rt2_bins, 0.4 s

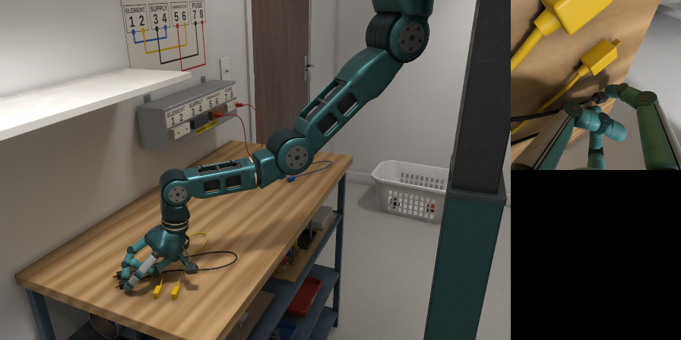R 545 424 13, 50 52 -69, 43 54 72, 34, tips 0 29 107, 20 12 153, -21 12 153. Base. Camera -57 1010 603, 40 -83 -39, -90 -43 -4

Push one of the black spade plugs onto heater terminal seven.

0 130 129 127 128 125 129 195 128 128 128 128 128 128 128 128 128 128 128 128
